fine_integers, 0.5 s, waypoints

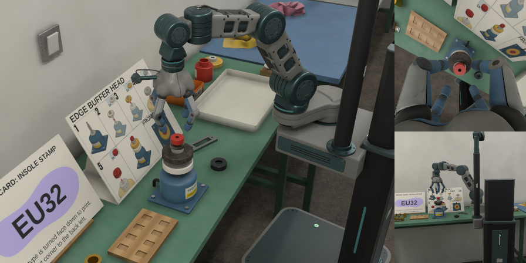R 298 541 268, 0 0 -100, -6 -100 0, 71, tips 0 -45 158, 45 0 157, 0 45 157, -45 0 157. Base. Camera -439 1491 1030, 47 -68 -55, -82 -57 0
29775,54056,26836,31389,-953,-9,7071,0,-4485,15769,4491,0,15730,0,4486,15731,-4489,0,15730,0,0,0

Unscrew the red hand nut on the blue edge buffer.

29535,53970,24323,31392,-928,36,5954,0,-3856,15768,3991,0,15730,0,3986,15731,-3989,0,15730,3,0,3
